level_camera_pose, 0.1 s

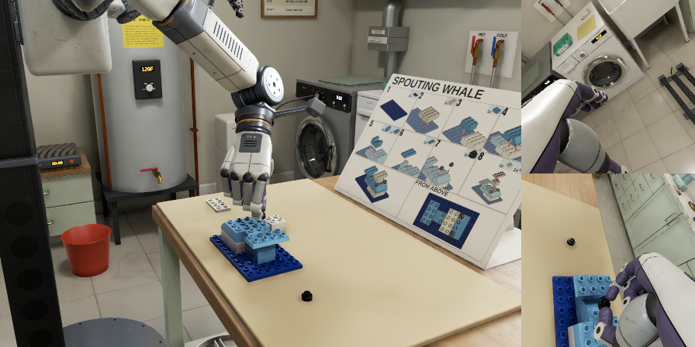R -4 310 713, 0 100 -4, -13 -4 -99, 3, tips 18 33 107, 18 58 108, 7 44 63, -10 42 56, -21 42 51. L -118 -10 1642, 0 100 0, -89 0 -45, 96, tips 15 12 123, 21 -106 124, 4 -106 125, -13 -107 122, -28 -104 102. Base. Camera 390, 0 31 95, 100 0 0
R499577428500600496487496401003t500500500i500500500m500500500r500500500l500500500 L471497661500600500411500455096t500500500i500500500m500500500r500500500l500500500 B500500500

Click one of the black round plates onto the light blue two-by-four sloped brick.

R490579434499600496474496404000t500506497i501494497l501500500 L471498661
